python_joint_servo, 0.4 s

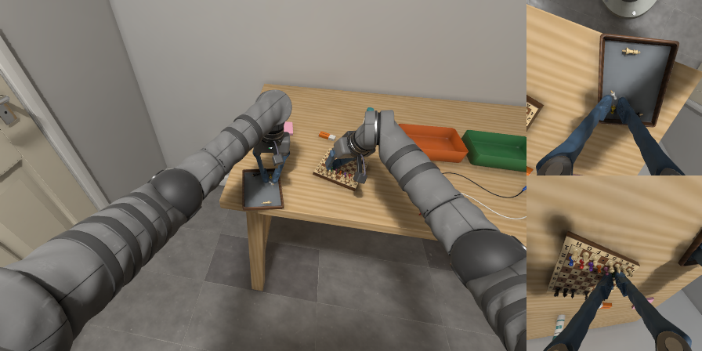R joints 58 9 -47 54 -156 80 163, 761 -61 38, 39 28 -87, -41 90 11, 4. L joints 60 3 -39 44 74 -118 75, 684 123 17, 0 0 -100, -19 98 0, 12. Camera 99 17 629, 68 15 -71, 21 -98 0
right.servo_j([1.018, 0.160, -0.823, 0.934, -2.722, 1.390, 2.849])
right.gripper.move(0.004)
left.servo_j([1.055, 0.050, -0.678, 0.770, 1.296, -2.066, 1.308])
left.gripper.move(0.012)

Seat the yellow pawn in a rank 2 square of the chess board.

right.servo_j([1.015, 0.157, -0.822, 0.927, -2.721, 1.382, 2.848])
right.gripper.move(0.008)
left.servo_j([1.053, 0.048, -0.681, 0.759, 1.288, -2.049, 1.296])
left.gripper.move(0.008)
